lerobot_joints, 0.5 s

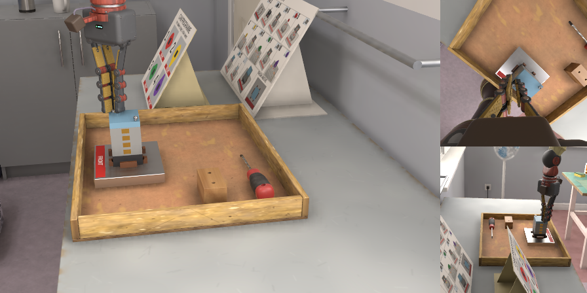R joints -26 18 41 97 0 24 -27, 471 217 135, 0 0 -100, 79 -61 0, 8. Torso joints 352. Base. Camera 616 -842 494, 5 92 -40, 100 -5 0
{"j1.pos": -26.0, "j2.pos": 17.6, "j3.pos": 41.4, "j4.pos": 97.0, "j5.pos": 0.4, "j6.pos": 23.8, "j7.pos": -26.9, "grip.pos": 6, "t1.pos": 352.3, "forward.pos": 0.0, "left.pos": 0.0, "turn_left.pos": 0.0}

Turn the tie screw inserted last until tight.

{"j1.pos": -25.3, "j2.pos": 17.6, "j3.pos": 41.4, "j4.pos": 97.2, "j5.pos": 0.3, "j6.pos": 23.9, "j7.pos": 41.6, "grip.pos": 0, "t1.pos": 352.3, "forward.pos": 0.1, "left.pos": 0.2, "turn_left.pos": 0.0}
